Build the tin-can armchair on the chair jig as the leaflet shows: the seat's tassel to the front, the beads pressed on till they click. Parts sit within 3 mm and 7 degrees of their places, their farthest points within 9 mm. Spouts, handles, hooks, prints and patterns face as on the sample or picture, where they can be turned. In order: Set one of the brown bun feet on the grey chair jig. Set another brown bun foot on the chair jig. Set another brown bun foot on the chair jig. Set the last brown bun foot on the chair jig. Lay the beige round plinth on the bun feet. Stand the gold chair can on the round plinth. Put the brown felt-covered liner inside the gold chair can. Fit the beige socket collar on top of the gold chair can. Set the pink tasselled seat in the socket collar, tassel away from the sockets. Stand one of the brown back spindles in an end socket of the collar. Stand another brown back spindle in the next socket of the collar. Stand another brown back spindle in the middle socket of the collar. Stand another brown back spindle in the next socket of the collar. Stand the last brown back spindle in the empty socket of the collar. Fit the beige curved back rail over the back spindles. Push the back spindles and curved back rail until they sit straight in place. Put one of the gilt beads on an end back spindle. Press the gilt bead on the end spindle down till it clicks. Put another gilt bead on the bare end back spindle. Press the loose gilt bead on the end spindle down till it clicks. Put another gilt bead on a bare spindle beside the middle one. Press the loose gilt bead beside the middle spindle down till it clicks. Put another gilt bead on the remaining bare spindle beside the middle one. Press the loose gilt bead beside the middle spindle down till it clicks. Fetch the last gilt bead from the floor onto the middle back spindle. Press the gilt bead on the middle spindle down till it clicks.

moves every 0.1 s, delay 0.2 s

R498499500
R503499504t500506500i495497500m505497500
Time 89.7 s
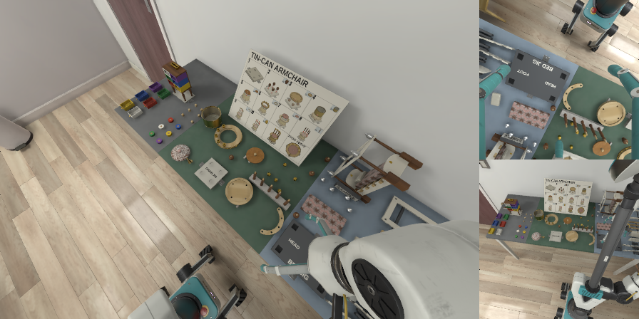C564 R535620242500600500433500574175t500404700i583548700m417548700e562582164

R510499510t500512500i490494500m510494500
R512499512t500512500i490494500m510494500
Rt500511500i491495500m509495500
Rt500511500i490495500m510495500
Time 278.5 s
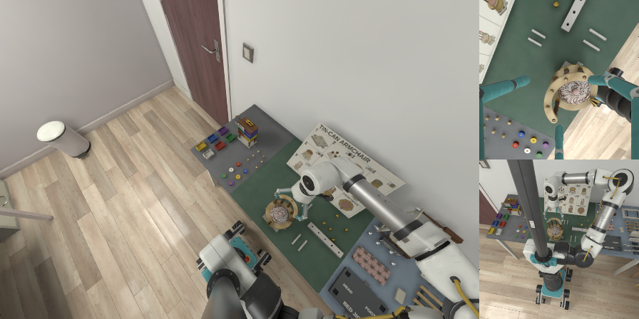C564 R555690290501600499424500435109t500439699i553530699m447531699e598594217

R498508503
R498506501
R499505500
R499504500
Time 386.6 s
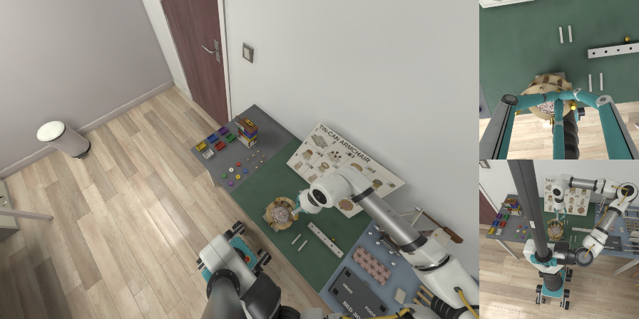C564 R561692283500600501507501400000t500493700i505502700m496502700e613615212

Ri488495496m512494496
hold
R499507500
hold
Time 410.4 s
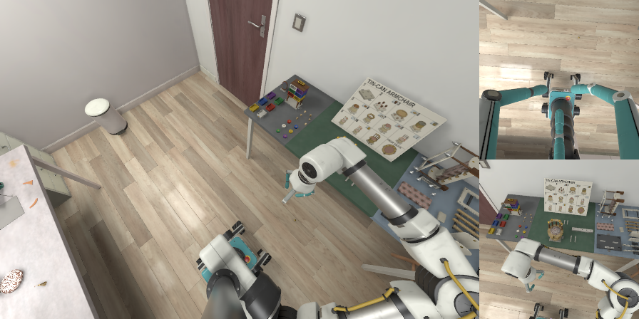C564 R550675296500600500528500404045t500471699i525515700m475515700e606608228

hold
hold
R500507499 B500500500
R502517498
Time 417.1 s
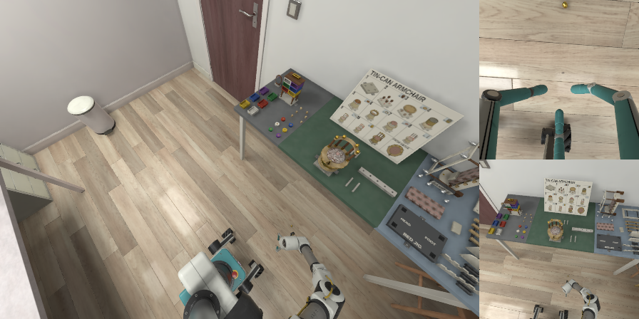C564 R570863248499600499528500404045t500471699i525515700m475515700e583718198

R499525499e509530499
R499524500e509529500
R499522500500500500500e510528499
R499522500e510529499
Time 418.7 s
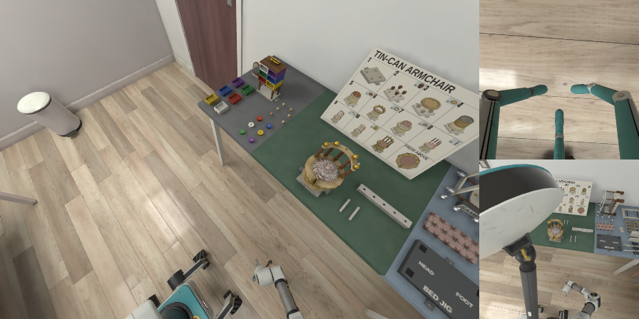C564 R526846209499600500528500404045t500471699i525515700m475515700e552707154

hold
hold
hold
hold
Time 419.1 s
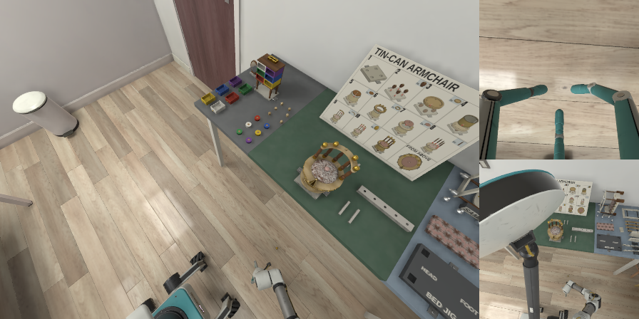C564 R526844208500600501528501404045t500471699i525515700m475515700e550707150

B501500500
B509500500
B524500500
B539500500
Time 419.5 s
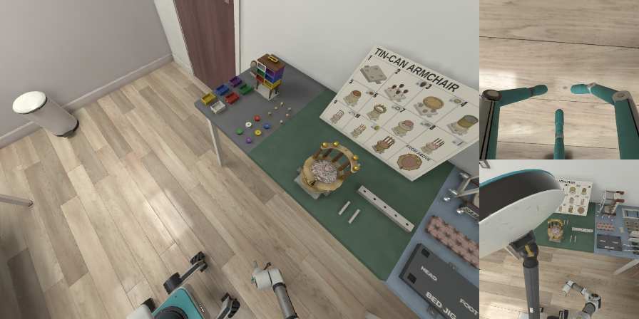C564 R526844209500600501528501404045t500471699i525515700m475515700e550707150

B550500500
B555500500
B555500501
B549500501
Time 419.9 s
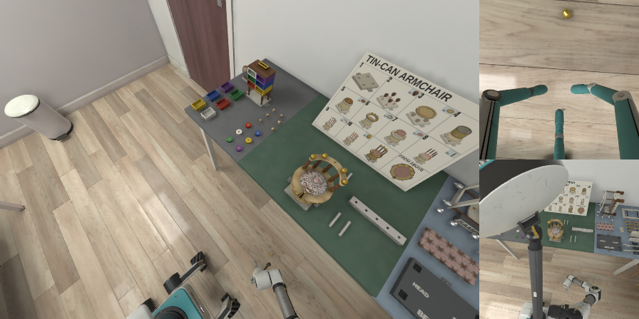C564 R526844208500600501528501404045t500471699i525515700m475515700e548707148

B539500500
B524500500
B509500500
hold
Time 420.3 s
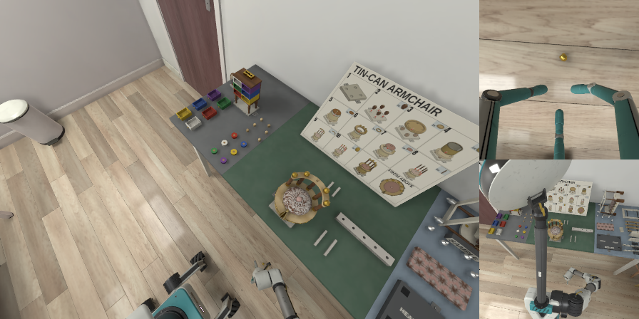C564 R525844208499600500528500404045t500471699i525515700m475515700e550707149

hold
hold
hold
R500499500500501500500i499499500m501499500
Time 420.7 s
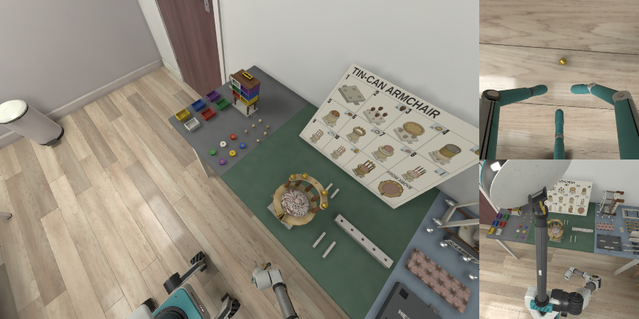C564 R525844208500600500528501404045t500471699i525515700m475515700e550707150

R502501501500508500500t500505500i495497500m505497500
R504503503500517500500
R507505505500529500500t500505500i495497500m504497500
R510507506500538500500t500503499i495497498m505497498
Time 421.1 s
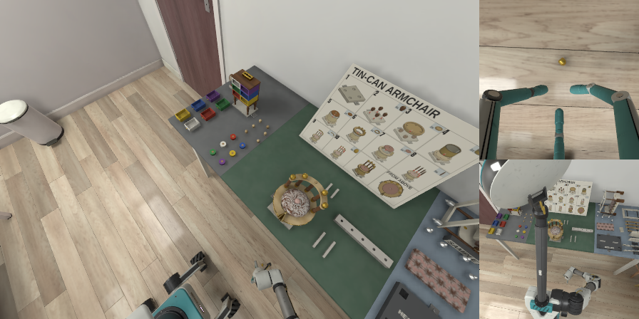C564 R526844209500600501523501403039t500474699i522513700m478513700e550707150

R512509506500544500500t500512497i485491495m515491495
R513510507500546500500t500503499i497498499m504498499
R513510507499547500500t500507499i492495498m508495498
R512510507499547500500t500494502i509505503m491505503
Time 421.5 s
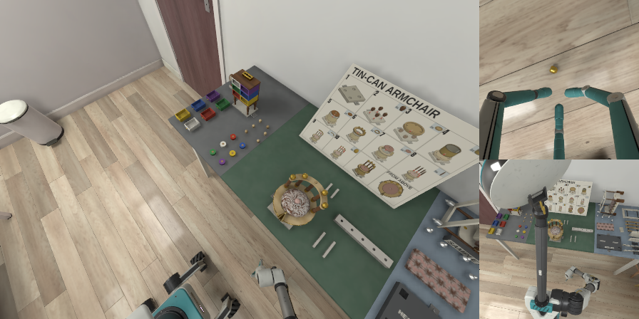C564 R530847211499600501477500403016t500483698i511507697m489507697e547710149

R512509507500546499500e487511507
R512509507500544499500
R509506507500535499500
R506505504500526500500
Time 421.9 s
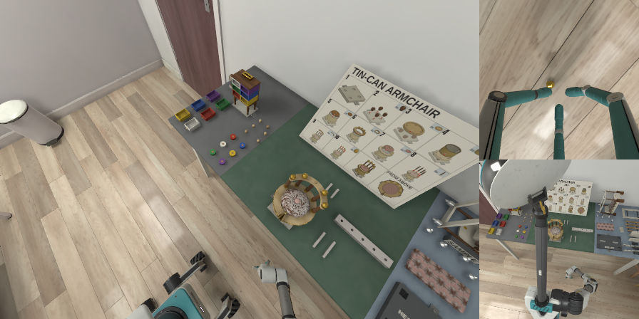C564 R534851213499600500428500430028t500479699i518510699m483510699e542715150

R504502502500514500500
hold
R500499500500502499500
hold
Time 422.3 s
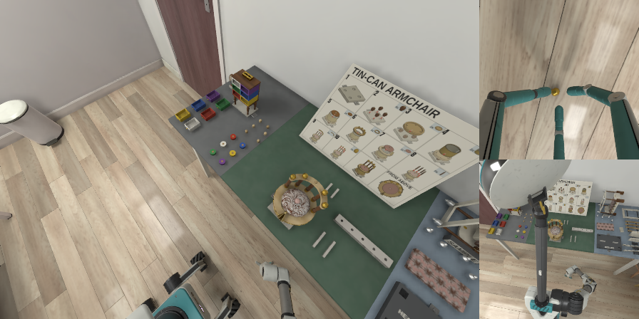C564 R537853215499600500411499454030t500478699i519511699m481511699e539717151

hold
hold
R499505499
R499511499
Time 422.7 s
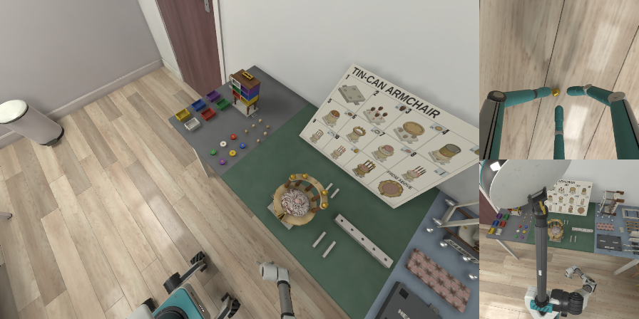C564 R537853215500600500411500455030t500478699i519511699m481511699e539717151

R499517500
R500518500
R500516500
R500512500
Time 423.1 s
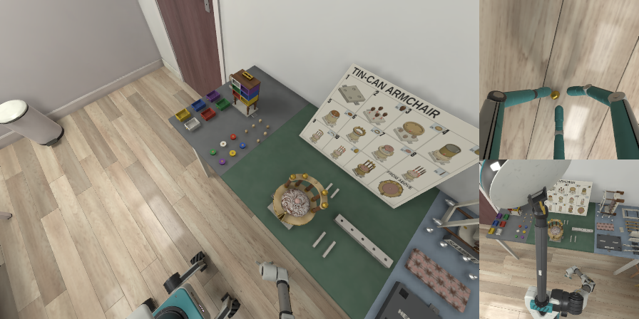C564 R536859215500600500411500455030t500478699i519511699m481511699e536719155

hold
R500502500
hold
Rt500502500i498499500m502499500
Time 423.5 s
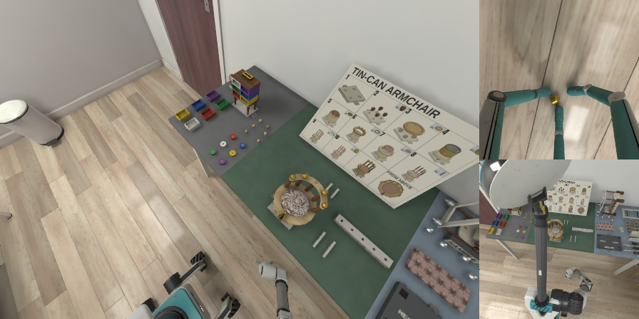C564 R537862215500600500411500455030t500478699i519511699m481511699e534720157

Rt500508500i493496500m504498500
Rt500505500i496498500
Rt500505500i496498500m504497500
Rt500504500i497498500m504497500
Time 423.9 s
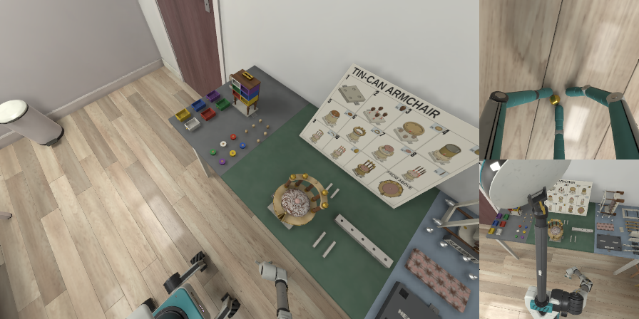C564 R537862215500600500411500455023t500483699i515509699m483510700e534721157

Rm504497500
Rt500501500i500499500m501499500
Rt500503498i496498498m507496497
Rt500507497i491495496m512493495
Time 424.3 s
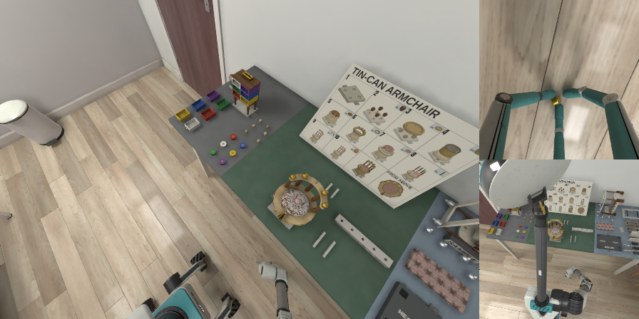C564 R537862215500600500411500455016t500487700i511506699m485509700e534721157

hold
Rt500507498m507493497
Ri497498499
Rm506492498
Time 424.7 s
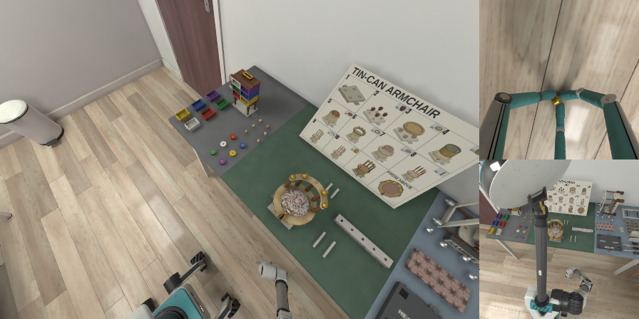C564 R537862215500600500411500455010t500488699i507503697m489509698e534721157

Rt500504499i500500501m502493499
hold
hold
R500494500t500505498i498499499m504494498
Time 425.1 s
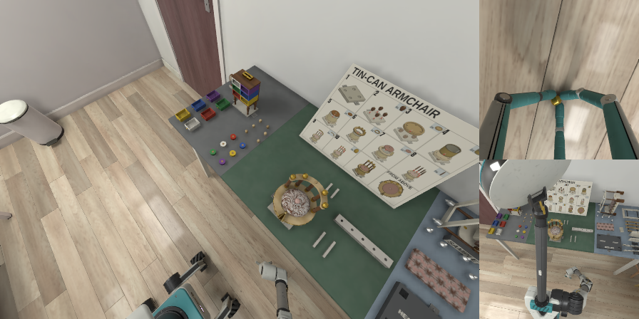C564 R537862215500600500411500455010t500488699i507504698m488508699e534721157

R500489500
R500484500m505494498
R499481500
R500483499
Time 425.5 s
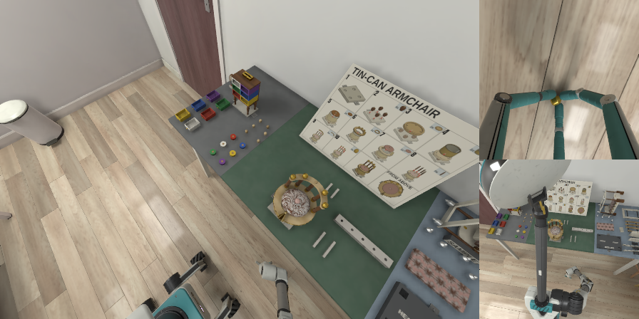C564 R537860215500600500411500455010t500488698i506504697m487508699e535720156

R500486500t500506499m506493498
R500491499i498498499
Rm506493497
Rt500506498
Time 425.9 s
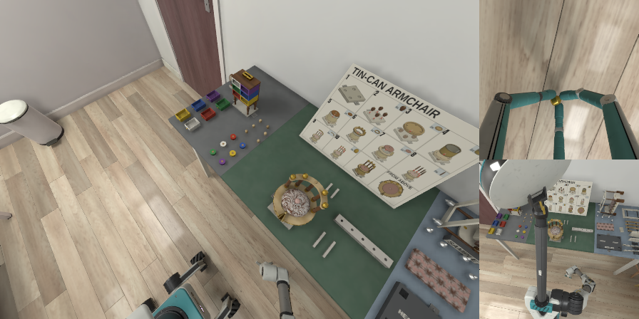C564 R537855215500600500411500455010t500488699i506504697m487508699e538718152

hold
hold
R494497498m507492497
R487494496t500507497i497498498
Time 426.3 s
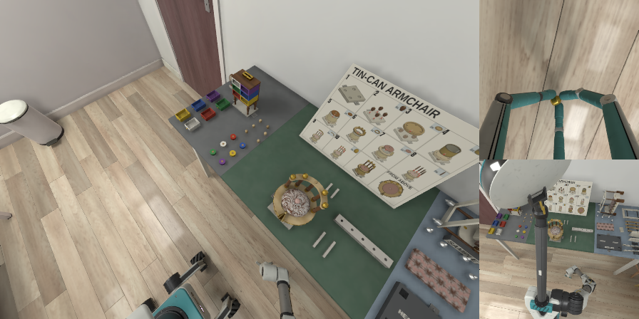C564 R537855215500600500411500455010t500488699i506503697m487507699e538718152

R476491493
R468488490i497498499
R462487489
R461486489
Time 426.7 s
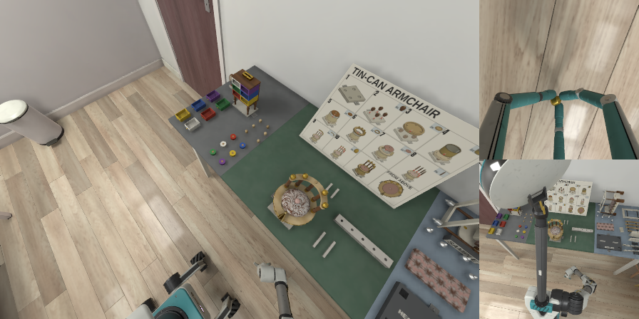C564 R531853213500600500411500455009t500488698i506503697m487507699e538717150

R462487489
R465487490
R473490491e499501493
R481493494
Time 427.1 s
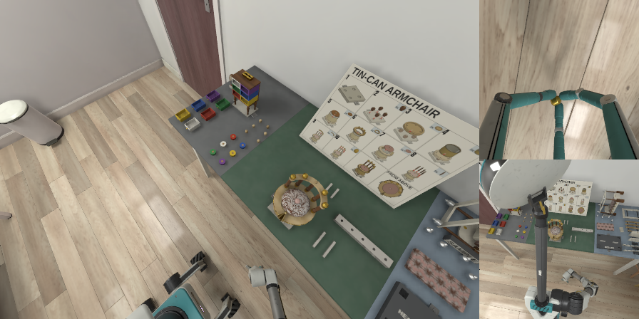C564 R518849210500600500411500455009t500488698i506503697m487507699e538718144

R490496497
hold
hold
hold
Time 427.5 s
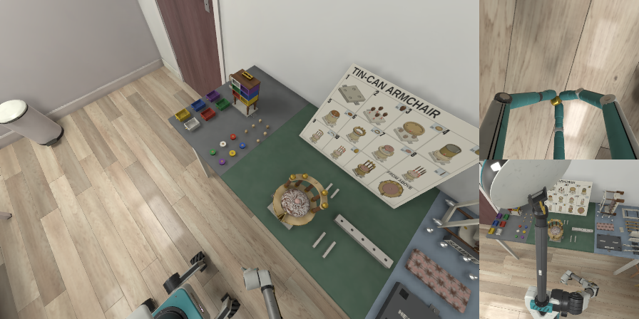C564 R512846207500600500411500455009t500488698i506503697m487507699e537718141

R500498500
R501495501e497498499
R502490502e494495497
R503485503e490490495
R502480502501500499500e488485495
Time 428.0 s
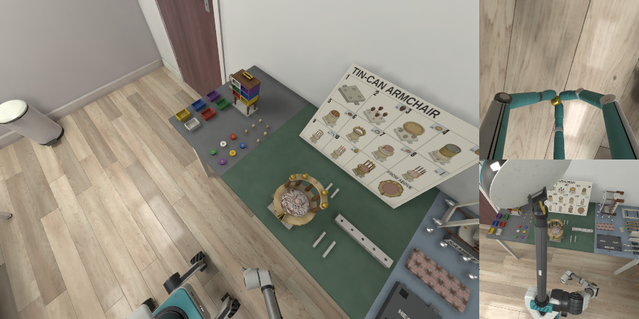C564 R512846208500600500411500455009t500488698i506503697m487507699e537718142

R502474502e487479494
R501469501e488475494
R501466501e489474494
R500469500e489474496
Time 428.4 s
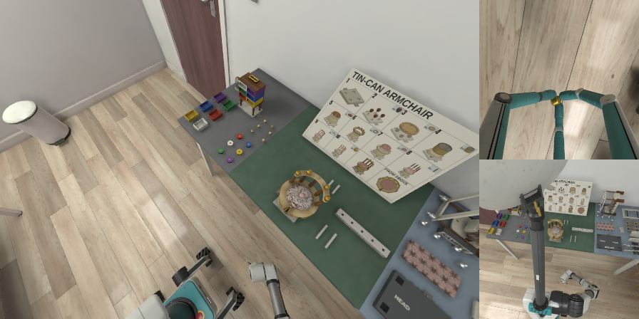C564 R522849217501600501411501455009t500488698i506503697m487507699e542724147

R500470500e490474497
R500474500e490474499
R500474500e490474499
R499473501e490474499
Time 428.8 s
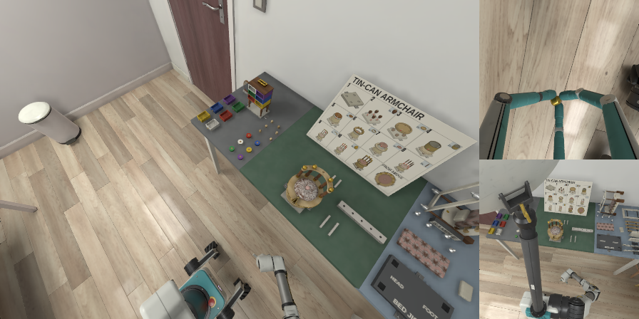C564 R534852228501600501411501455009t500488698i506503697m487507699e551728156

R499473500e490474499
R499473499t500507498i498497499m506491497e490474499
R500474499e490474500
R499475499e490474500
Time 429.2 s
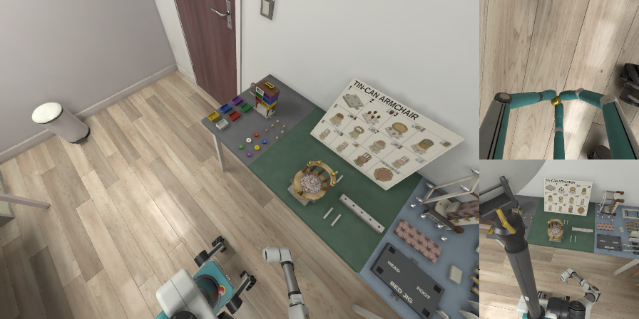C564 R545855238501600501411501455009t500488698i506503697m487507699e558731166

R498474500e490474500
R498475500e490474501
R498474499e491474501
R499474499e491474500
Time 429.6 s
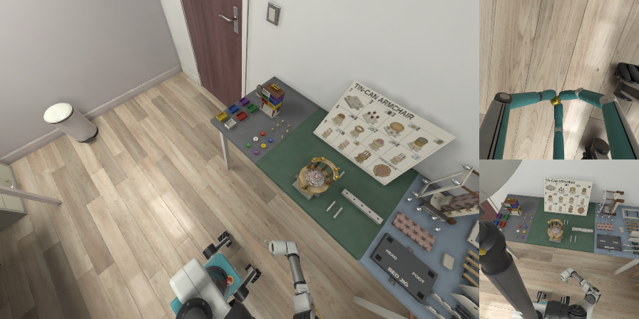C564 R556858248501600501411501455010t500488699i506502697m487507699e566733175

R499474499e491474500
R499475499e491474501
R499474499e491474501
R498475499e491474501
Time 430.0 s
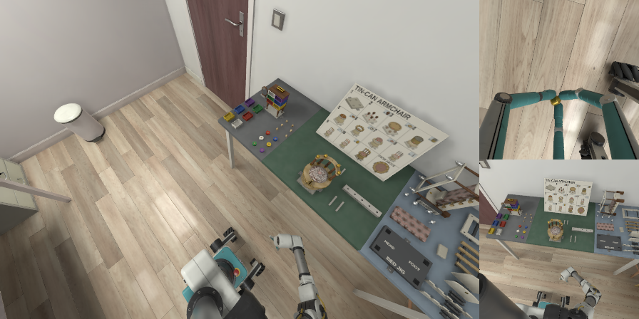C564 R566860256501600501411501455010t500488699i506502697m487507699e572735184

R498475498e491474501
R498475499e492473502
R498475498499500501500e491474502
R497478498e490475504
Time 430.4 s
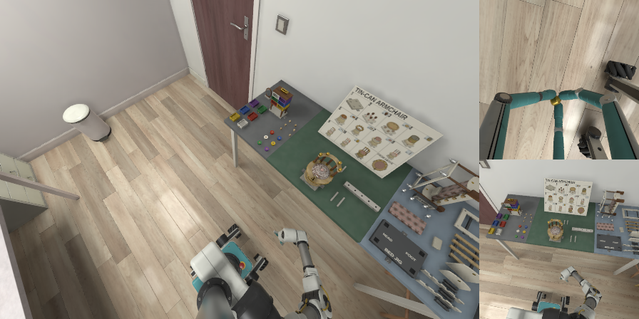C564 R574862264501600501411501455010t500488699i506502697m487507699e578736192

R497483498e489478505
R498488499e492484504
R498494499
hold
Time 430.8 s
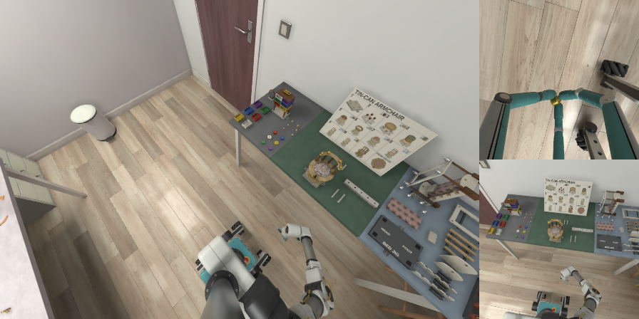C564 R581864270500600500411500455010t500488699i506502697m487507699e583736200

hold
R500498500
hold
hold
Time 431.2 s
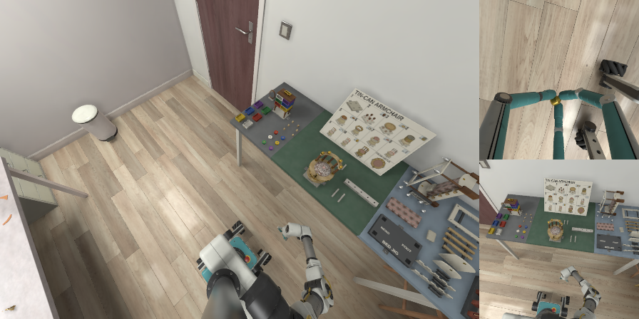C564 R581865271500600500411500455010t500488699i506502697m487507699e582736201

R498490501500498500500
R496481503500495500500
R494465506500490500500
R491451507500485500500
R490441509500482500500
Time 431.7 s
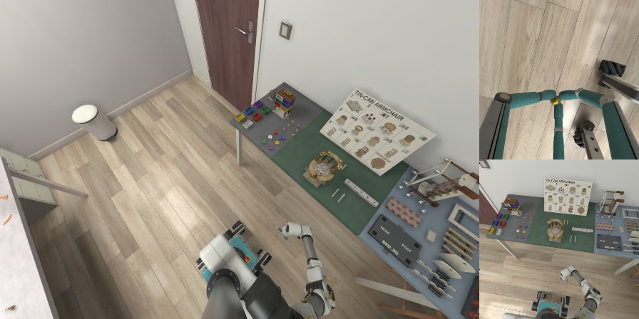C564 R581861271500600500412500452010t500488699i506502697m487507699e583735200

R489437509500481500500
R488436510499481500500
R488436510499481500500
R488436510499481500500
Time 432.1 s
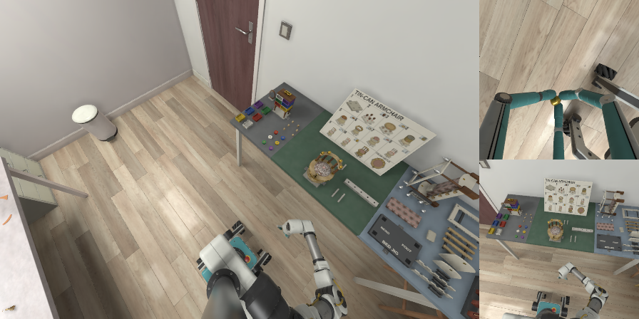C564 R577841274500600501424501434010t500488699i506502697m487507699e591729196

R488436509499481500500
R488435510500481500500
R488436510500481500500
R488436510499481500500
